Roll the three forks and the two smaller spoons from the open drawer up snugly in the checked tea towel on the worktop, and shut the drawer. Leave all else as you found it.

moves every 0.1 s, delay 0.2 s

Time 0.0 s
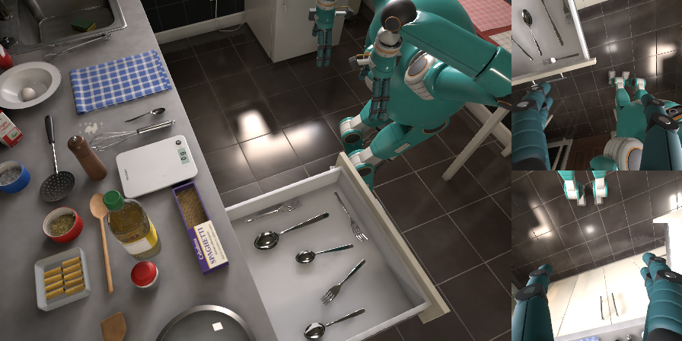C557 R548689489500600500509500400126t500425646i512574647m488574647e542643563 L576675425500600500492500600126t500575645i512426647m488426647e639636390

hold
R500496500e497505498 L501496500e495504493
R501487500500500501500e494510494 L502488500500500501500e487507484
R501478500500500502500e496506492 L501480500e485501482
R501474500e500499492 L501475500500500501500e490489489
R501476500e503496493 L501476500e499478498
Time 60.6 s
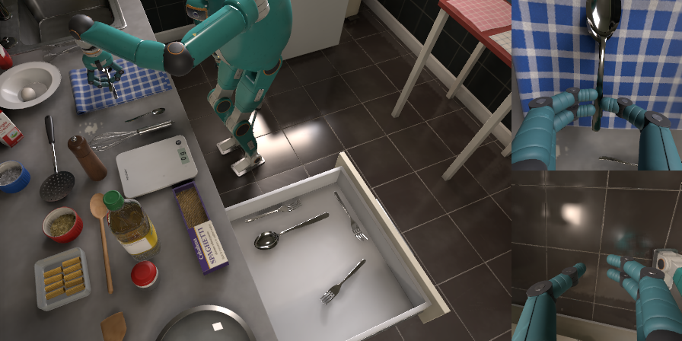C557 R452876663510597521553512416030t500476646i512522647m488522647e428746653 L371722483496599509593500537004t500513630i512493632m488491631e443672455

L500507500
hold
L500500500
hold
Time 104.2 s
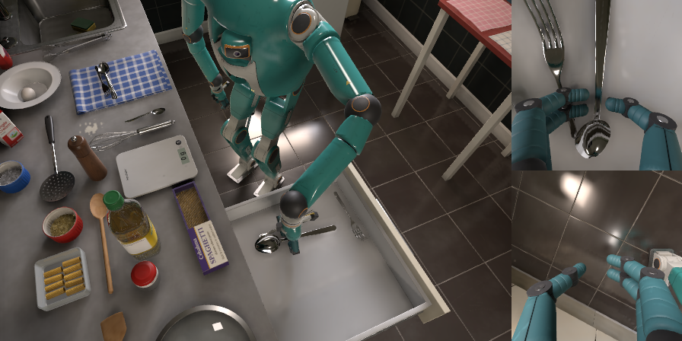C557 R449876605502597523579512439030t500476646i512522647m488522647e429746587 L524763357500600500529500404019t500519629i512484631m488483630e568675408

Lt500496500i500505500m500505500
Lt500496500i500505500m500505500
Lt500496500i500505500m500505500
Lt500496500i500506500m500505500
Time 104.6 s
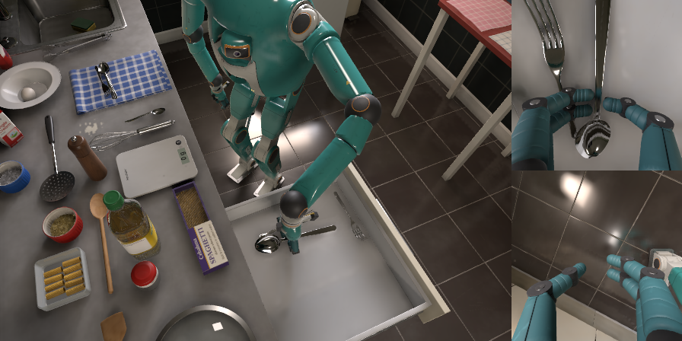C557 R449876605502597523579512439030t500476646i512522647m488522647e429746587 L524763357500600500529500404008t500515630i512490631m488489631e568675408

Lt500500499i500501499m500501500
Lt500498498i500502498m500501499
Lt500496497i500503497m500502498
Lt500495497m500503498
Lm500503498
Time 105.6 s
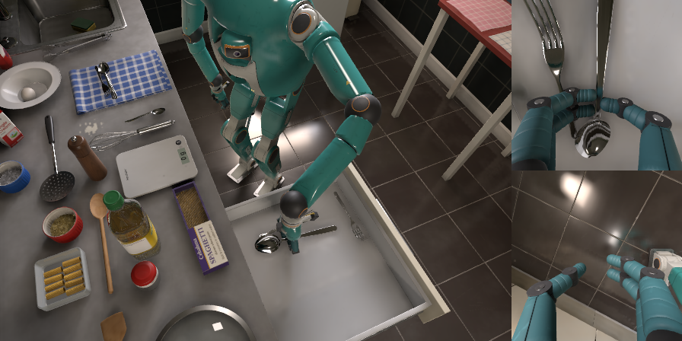C557 R449876605502597523579512439030t500476646i512522647m488522647e429746587 L524763356500600500529500404004t500513629i512492631m488491630e568675408

hold
hold
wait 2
L501500498500497500500
L502500496500494500500
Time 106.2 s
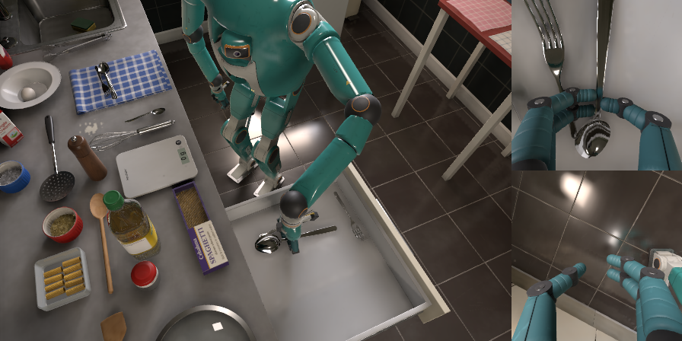C557 R449876605502597523579512439030t500476646i512522647m488522647e429746587 L524763357500600500529500404004t500513629i512492631m488491630e568675408

L502500495500493500500
L501500496500493500500
L501499496500493500500t500497499i500503499m500503499
L502499496500494500500t500498499i500502499
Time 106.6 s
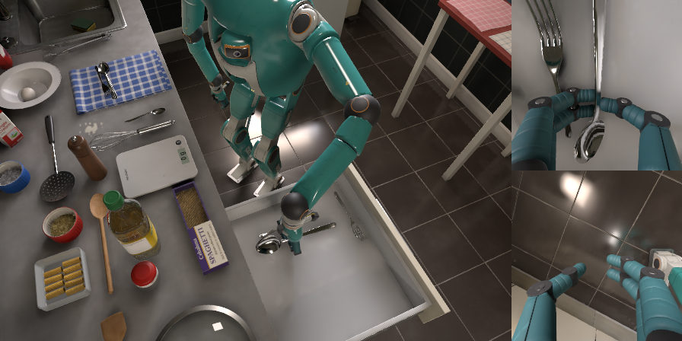C557 R449876605502597523579512439030t500476646i512522647m488522647e429746587 L525763355500600500538500407000t500509628i512495629m488494629e567675408

L501500498500496500500t500502500i500497500m500498500
Lt500509503i500489502m500490502
Lt500513503i500483502m500488501
Lt500511502m500487501
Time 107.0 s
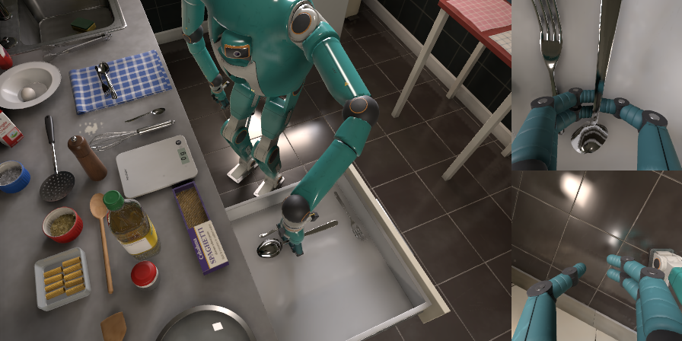C557 R449876605502597523579512439030t500476646i512522647m488522647e429746587 L525763354500600500543500410000t500509627i512495629m488494629e567676408

Lm500488500
Lm500491500
Lm500494500
Li500499500m500501500
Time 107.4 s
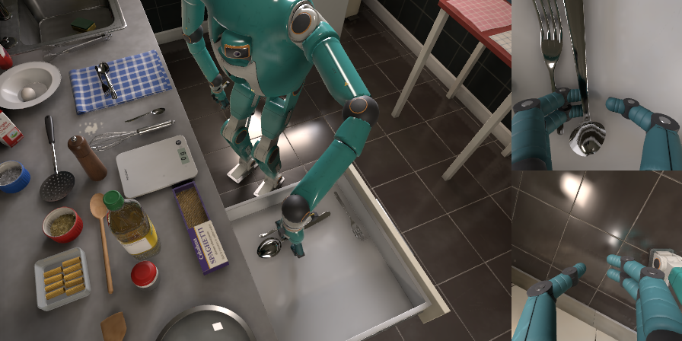C557 R449876605502597523579512439030t500476646i512522647m488522647e429746587 L525763354500600500543500410025t500521630i512480631m488479631e567676408

hold
hold
Lm500502500
hold
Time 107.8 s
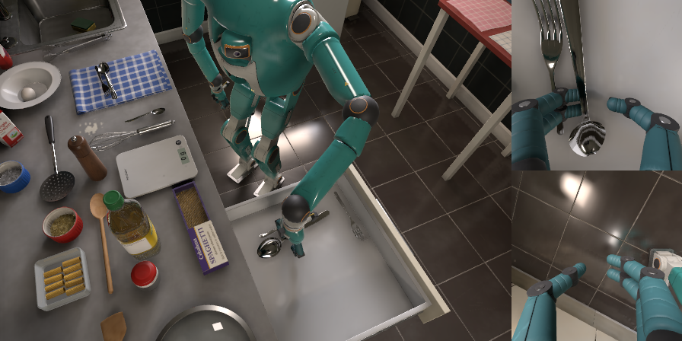C557 R449876605502597523579512439030t500476646i512522647m488522647e429746587 L525763354500600500543500410027t500522630i512479631m488478630e567676408

hold
hold
hold
L500498500
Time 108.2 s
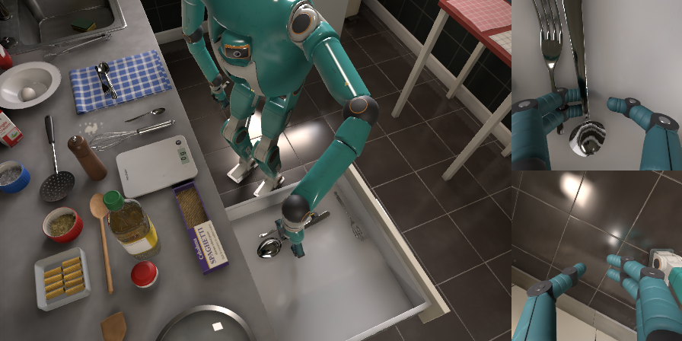C557 R449876605502597523579512439030t500476646i512522647m488522647e429746587 L525763354500600500543500410026t500522630i512479631m488479630e567676408

L500489500
L499480501t500501500i500499500m500499500
L496476505
L492477510500501500500
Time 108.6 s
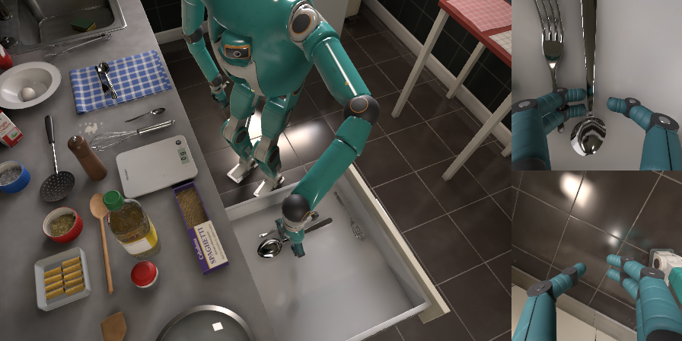C557 R449876605502597523579512439030t500476646i512522647m488522647e429746587 L525760354500600500543500410026t500522630i512479631m488479630e568673408

L486479516
L484483520501501500500
L483485521501501500500
L486488518500501500500
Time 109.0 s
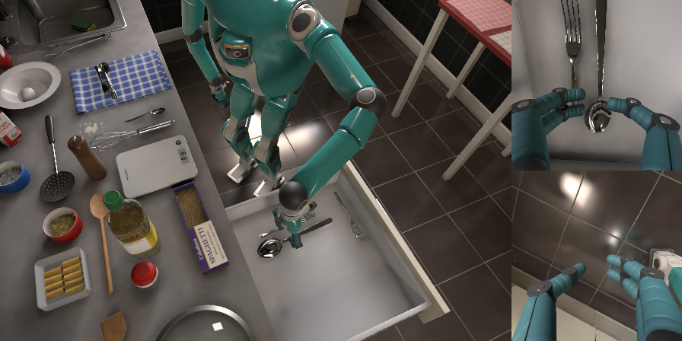C557 R449876605502597523579512439030t500476646i512522647m488522647e429746587 L521750359500600500542500409028t500523630i512478631m488478631e571668409

L492493511
hold
hold
hold
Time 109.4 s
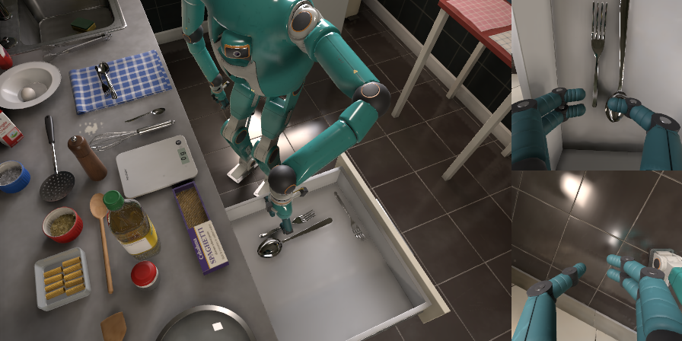C557 R449876605502597523579512439030t500476646i512522647m488522647e429746587 L516746366500600500541500409028t500523630i512478631m488478631e571666409

L497512501t500496500i500504500m500504500
L496524502500501500500t500498499i500502499m500501499
L497528502t500497500i500503500m500503500
L498525501t500499499i500501499m500501499
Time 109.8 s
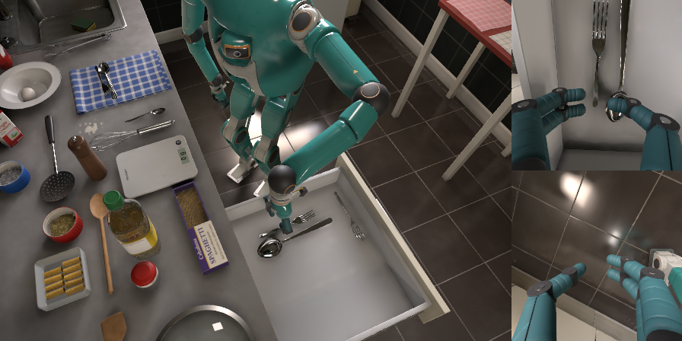C557 R449876605502597523579512439030t500476646i512522647m488522647e429746587 L515749366500600500541500409025t500521630i512479631m488480631e570668409

L499522501t500498498i500502499m500502499
L500519500t500501500i500501500m500500501
L500511500t500499500i500502500m500501500
L500504500t500501501i500500501m500500501
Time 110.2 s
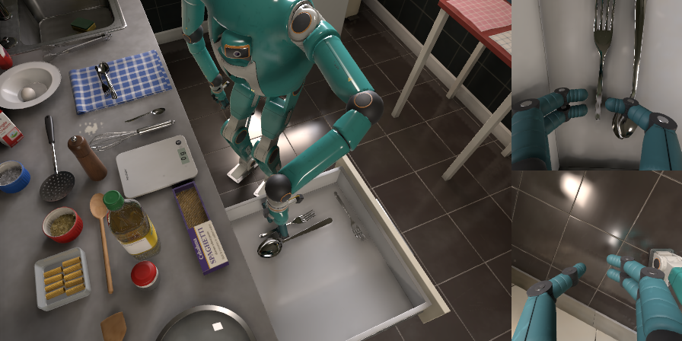C557 R449876605502597523579512439030t500476646i512522647m488522647e429746587 L515760366500600500541500409021t500519628i512481630m488481630e568673408

Lt500498499i500502499m500502499
Lt500500501i500500501m500501500
hold
L500502500i500499501
L500505500
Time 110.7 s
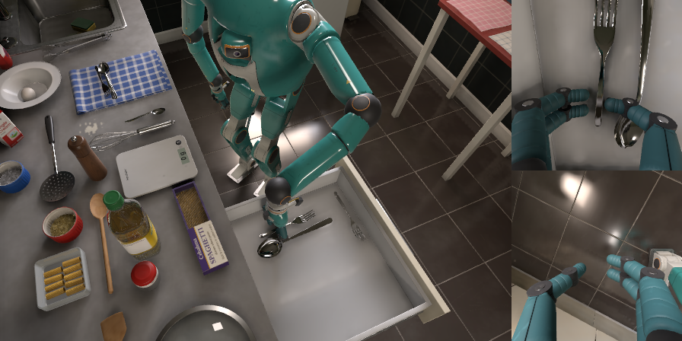C557 R449876605502597523579512439030t500476646i512522647m488522647e429746587 L515762366500600500541500409020t500519629i512482631m488482630e568674408

L500506500
L500506500
L500506500
L500506500
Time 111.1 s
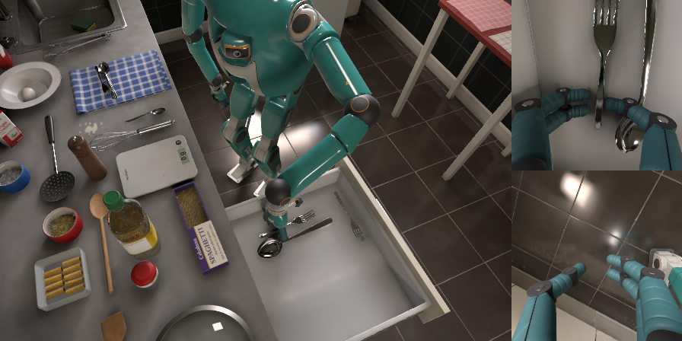C557 R449876605502597523579512439030t500476646i512522647m488522647e429746587 L515764366500600500541500409020t500519630i512482631m488482630e567675408

L500505500
L500500500
hold
hold
hold
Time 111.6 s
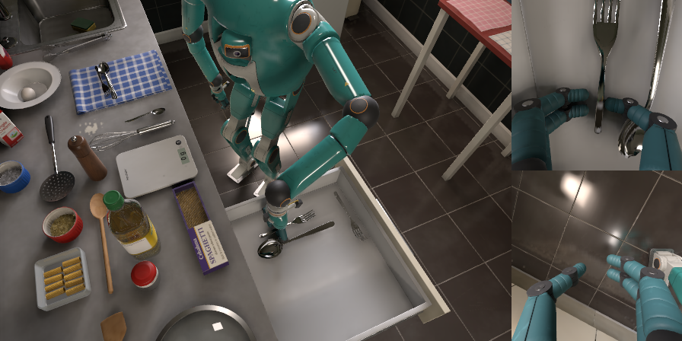C557 R449876605502597523579512439030t500476646i512522647m488522647e429746587 L515765366500600500541500409020t500519630i512482631m488482630e567676408

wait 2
Lt500499500i500501500
Lt500495500i500505500m500504501
hold
Lt500495500i500505500m500505500
Li500505500m500505500
Lt500497500i500505500m500505500
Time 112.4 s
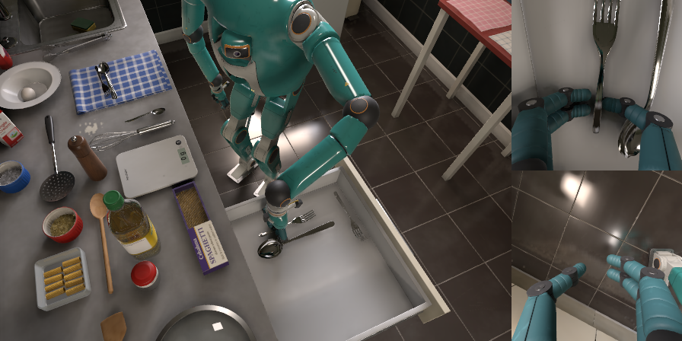C557 R449876605502597523579512439030t500476646i512522647m488522647e429746587 L515765366500600500541500409012t500515630i512486631m488486631e567676408

Lt500497500i500505500m500505500
Lt500501500i500505500m500501500
Lt500498497i500502498m500502498
Lt500492494i500506496m500507496
Lt500486491i500510493m500510494
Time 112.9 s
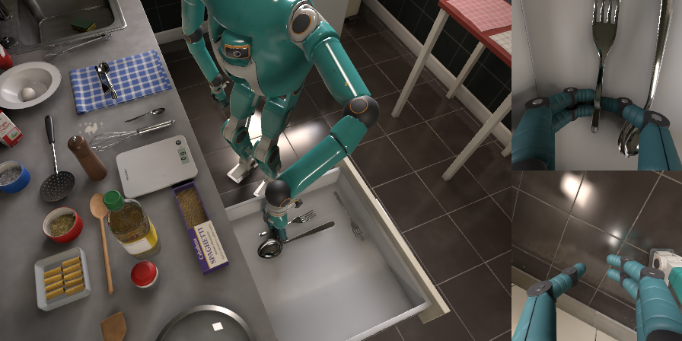C557 R449876605502597523579512439030t500476646i512522647m488522647e429746587 L515765366500600500541500409006t500513629i512491631m488490630e567676408

Lt500487492m500510494
Lt500490494i500509495m500510495
Lt500492496i500506497m500508496
Lt500495497i500504499m500506497
Lt500497499i500502500m500504498
Lt500499500i500500501m500502499
hold
L500498500
L500493500
L500488500500500501500t500498499m500503498
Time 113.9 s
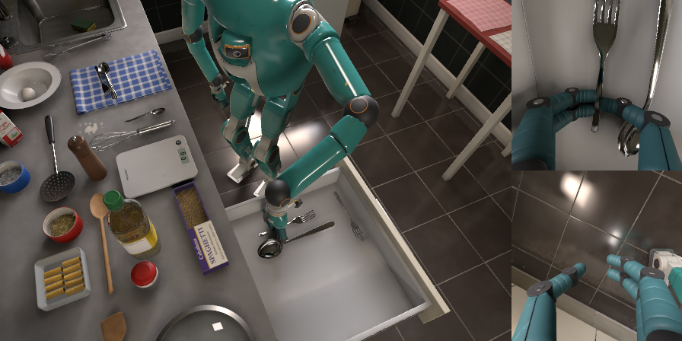C557 R449876605502597523579512439030t500476646i512522647m488522647e429746587 L515765366500600500541500409003t500511629i512492629m488491630e567676408

L500485500i500501500
L500477500
L500466500t500497499i500502499
L500458500i500503499m500503499
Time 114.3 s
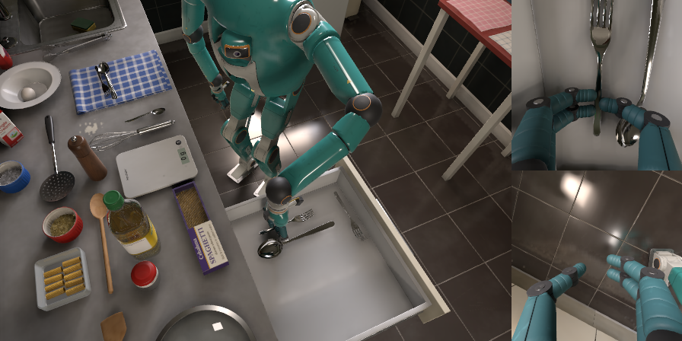C557 R449876605502597523579512439030t500476646i512522647m488522647e429746587 L515758366500600500541500409003t500512629i512492630m488492630e569672408

L500456499t500496499
L500455501t500495498i500504499m500504499
L499455506i500504498m500504498
L497456513501503500500t500496498m500504499
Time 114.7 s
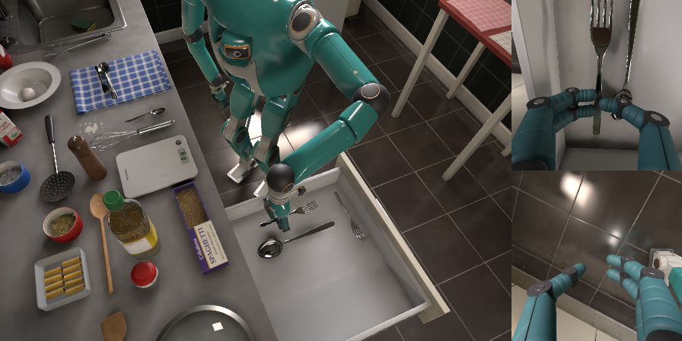C557 R449876605502597523579512439030t500476646i512522647m488522647e429746587 L515741366499600500540500409002t500511630i512492631m488492630e572664410

L494460521501509500500t500497498i500503499m500503499
L492466530500514500500
L490471539500518500500
L489473544501520500500
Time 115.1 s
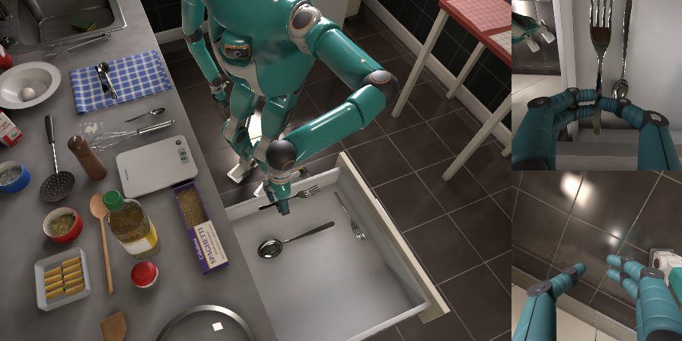C557 R449876605502597523579512439030t500476646i512522647m488522647e429746587 L513723373499600500532500405002t500511630i512492631m488492630e576656413

L488475547501521500500
L487476547500520500500
L487476547501520500500
L488475547501520500500e495490501
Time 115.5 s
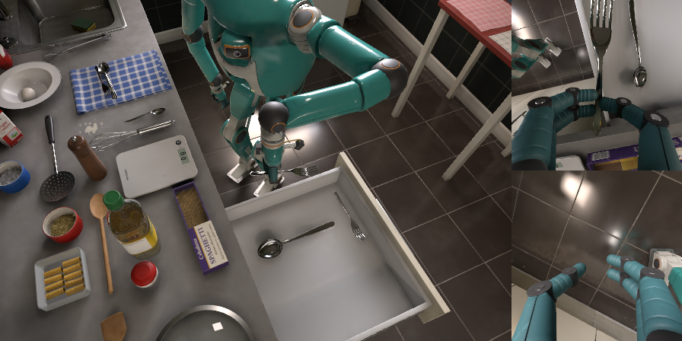C557 R449876605502597523579512439030t500476646i512522647m488522647e429746587 L508712393499600500502500400002t500511630i512493631m488492630e579652416

L488477546501519500500
L489480540501517500500
L492485530501513500500
L495491517501507500500
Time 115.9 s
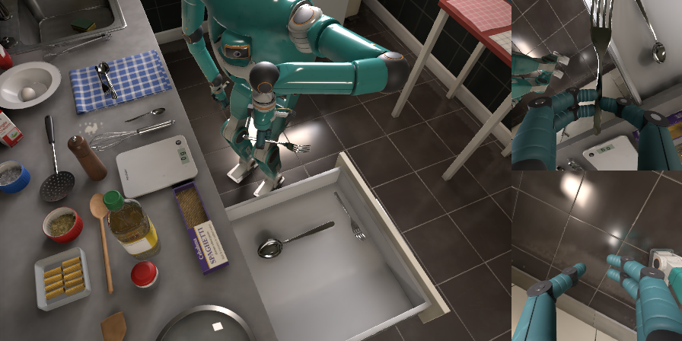C557 R449876605502597523579512439030t500476646i512522647m488522647e429746587 L503701415499600500471499404002t500511630i512493631m488492630e577648415

L498496506
hold
hold
hold
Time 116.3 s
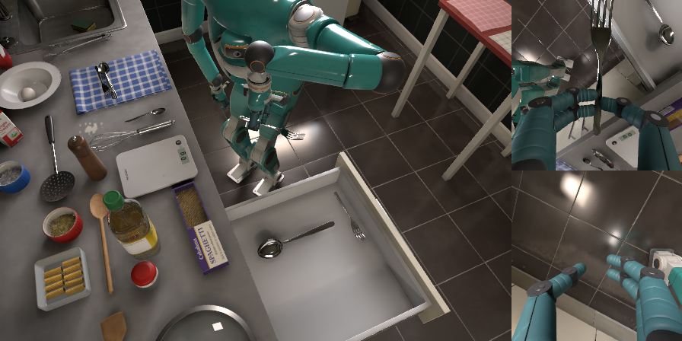C557 R449876605502597523579512439030t500476646i512522647m488522647e429746587 L502698419499600500465500406002t500511630i512493631m488492630e575648414

B499497497
B498492492
B497486486
B495481481
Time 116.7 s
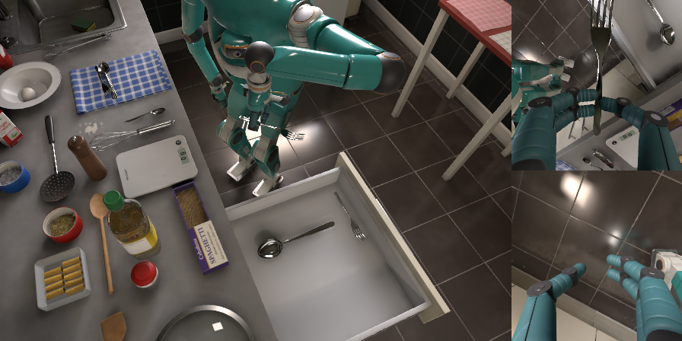C557 R449875606502597523578513439030t500476646i512522647m488522647e429746589 L501698420499600501464500407002t500511630i512493631m488492630e573648415

B494476477
B493472473
B492470470
B491467467
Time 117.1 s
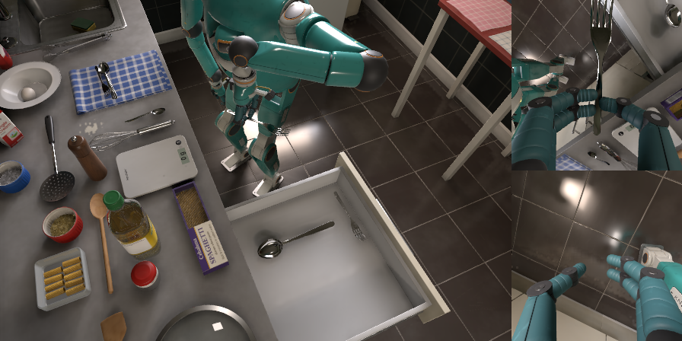C557 R448876618504597522574512434030t500476646i512522647m488522647e427746602 L486698429499600501458500409002t500511630i512493631m488492630e559648418

B491465466
B491464465
B490464464
B491465465
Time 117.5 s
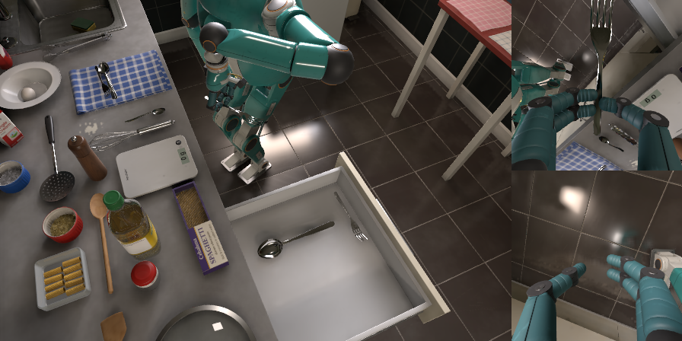C557 R448876636506597522566512426030t500476646i512522647m488522647e425746622 L466698443500600501449500414002t500511630i512493631m488492630e538648425

B491466467
Lt500496497i500503498m500501499 B492469470
B493473472
B494476476
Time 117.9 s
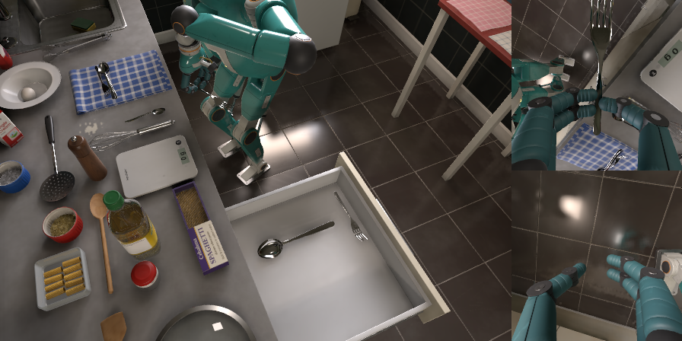C557 R450876651508597521560512421030t500476646i512522647m488522647e426746641 L451698458500600501441500419002t500511630i512493631m488492630e518648434

B495480481
B496485486
B498491490
hold
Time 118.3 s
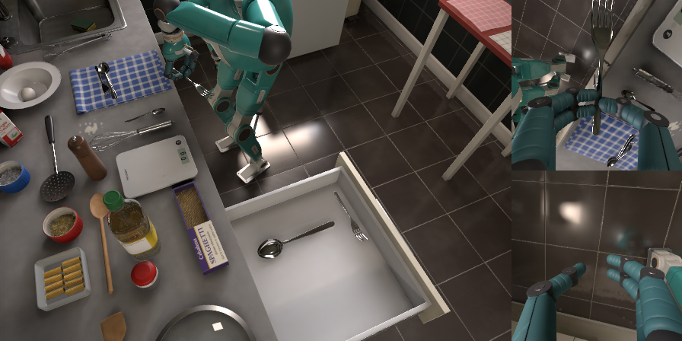C557 R452876662510597520554512417030t500476646i512522647m488522647e428746653 L440698470500600501436500423002t500511630i512493631m488492630e507648441

hold
hold
hold
hold
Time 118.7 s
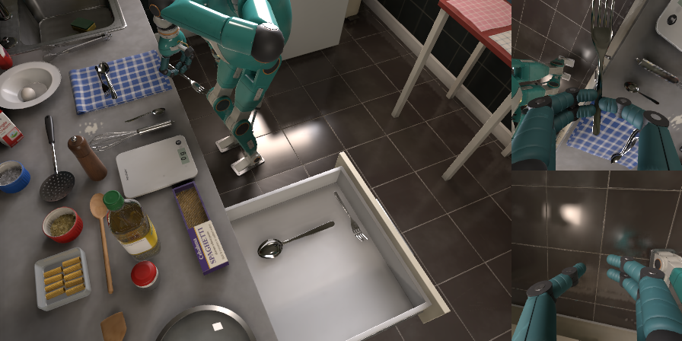C557 R452876664510597521553512416030t500476646i512522647m488522647e428746654 L438698471500600501435500424002t500511630i512493631m488492630e506648441

hold
hold
L489503508500503500500
L476507517499505500500
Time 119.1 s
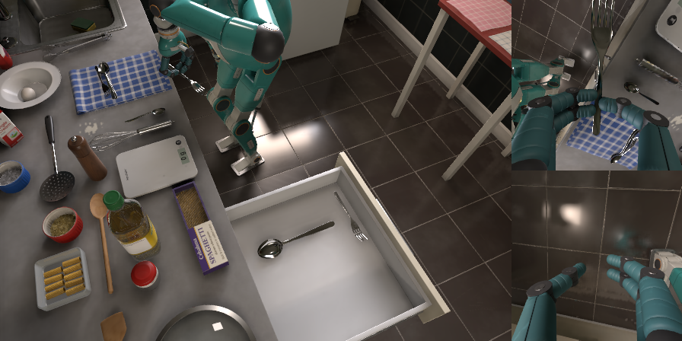C557 R452876664510597521553512416030t500476646i512522647m488522647e428746654 L438698471500600501435500424002t500511630i512493631m488492630e506648441

L462510524499507499500
L453511527499510500500
L448511524499511500500
L445510520499510500500
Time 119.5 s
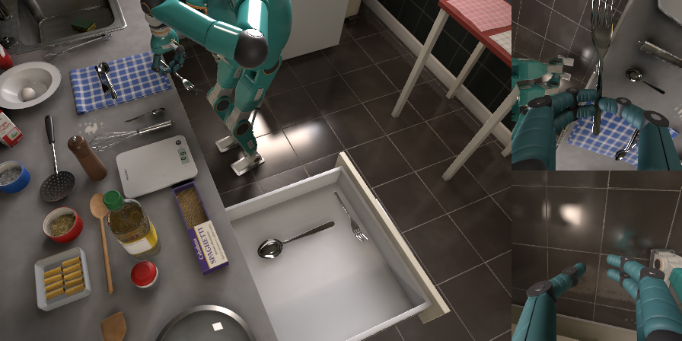C557 R452876664510597521553512416030t500476646i512522647m488522647e428746654 L426702479500600500428500430002t500511630i512493631m488492630e484654440

L444507514499510500500
L443506509498511500500e449504520
L442504505498510500500
L442502502499510500500
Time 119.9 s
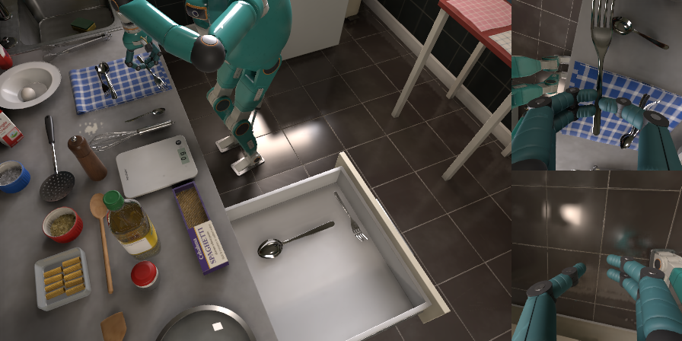C557 R452876664510597521553512416030t500476646i512522647m488522647e428746654 L402705486501600499418500443002t500511630i512493631m488492630e458658447

L447493498499511500500m500501501
L453485496499512500500
L468489495499509501500
L482499495499507501500
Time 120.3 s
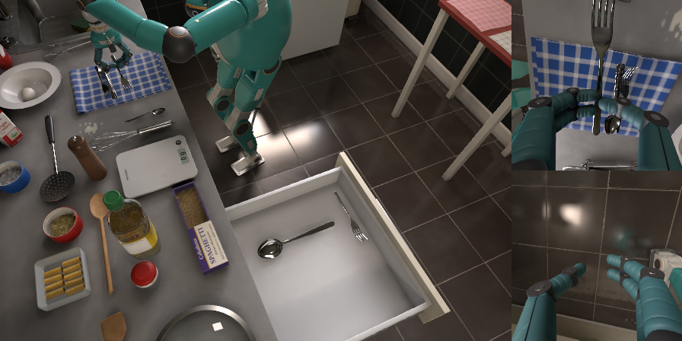C557 R452876664510597521553512416030t500476646i512522647m488522647e428746654 L378704487502600498410501456002t500511630i512493631m488492631e441657458

L493503496
hold
hold
hold
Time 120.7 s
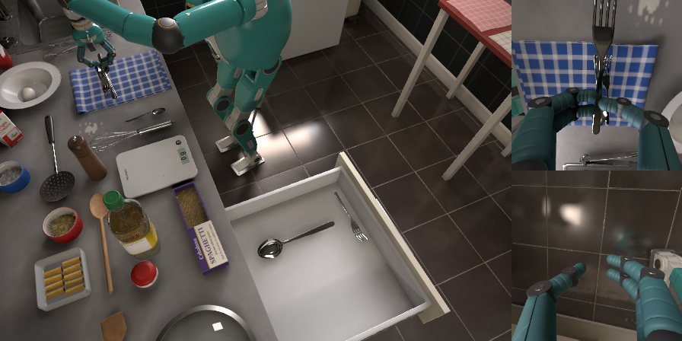C557 R452876664510597521553512416030t500476646i512522647m488522647e428746654 L371703485501600497407500464002t500511630i512493631m488492631e438657461

L496506508499497500500
L492513517499494500500
L490518523499493499500
L489519523499493500500
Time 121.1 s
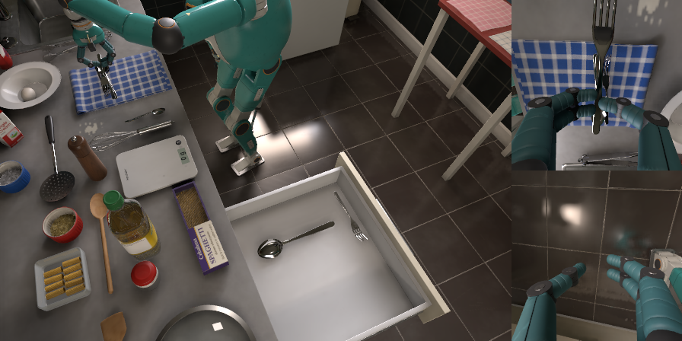C557 R452876664510597521553512416030t500476646i512522647m488522647e428746654 L369706489501600496408500460002t500511630i512493631m488492631e436658463

L490519522499493500500
L491518520499493500500
L494515514500495500500
L497513508
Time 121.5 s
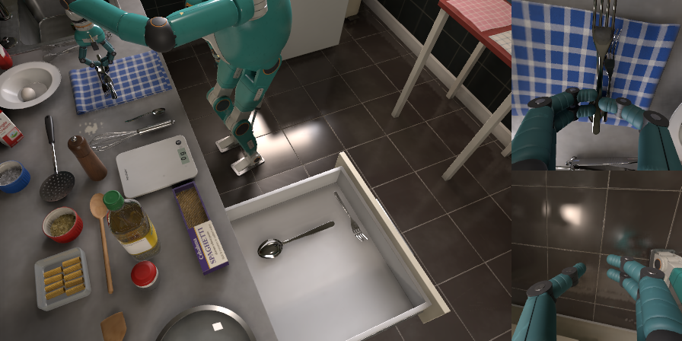C557 R452876664510597521553512416030t500476646i512522647m488522647e428746654 L365713497503600495412500452002t500511630i512493631m488492631e429662470

L499512503
L499512501
L499512501
L500511500
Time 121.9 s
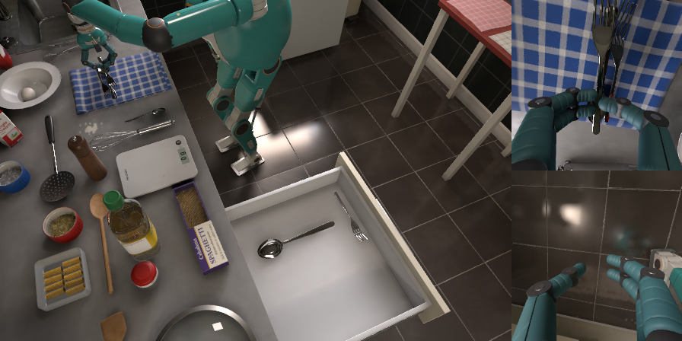C557 R452876664510597521553512416030t500476646i512522647m488522647e428746654 L364719500503600495414500449002t500511630i512493631m488492631e428665471

L500507500
hold
hold
hold
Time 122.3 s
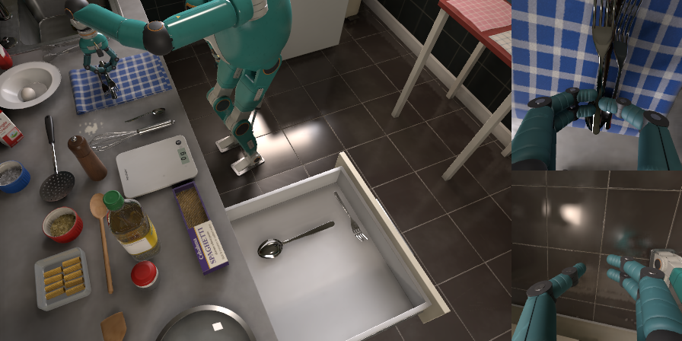C557 R452876664510597521553512416030t500476646i512522647m488522647e428746654 L363723501503600495414500449002t500511630i512493631m488492631e428667471

Lt500498499i500502499m500501500
Lt500501500i500501500m500501500
Lt500502500i500498500m500498500
Lt500503500i500497500m500496500
Lt500504500i500495500m500495500
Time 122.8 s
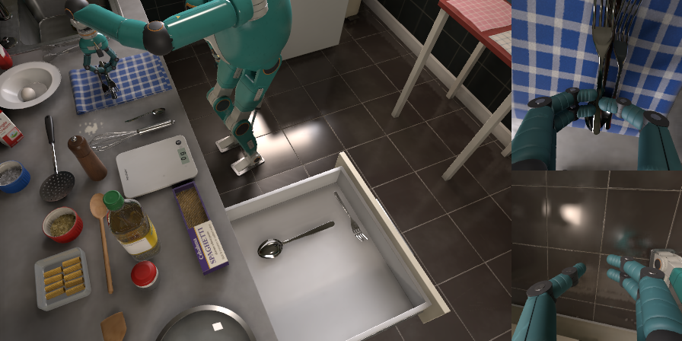C557 R452876664510597521553512416030t500476646i512522647m488522647e428746654 L363723501503600495414500449003t500512630i512493631m488492631e428667471

Lt500506500i500491500m500492500
Lt500504500m500494500
hold
hold
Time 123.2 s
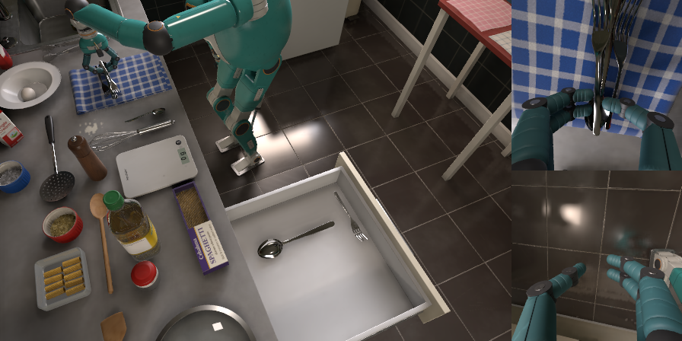C557 R452876664510597521553512416030t500476646i512522647m488522647e428746654 L363723501503600495414500449016t500518630i512485631m488485631e428667471

hold
hold
hold
hold
hold
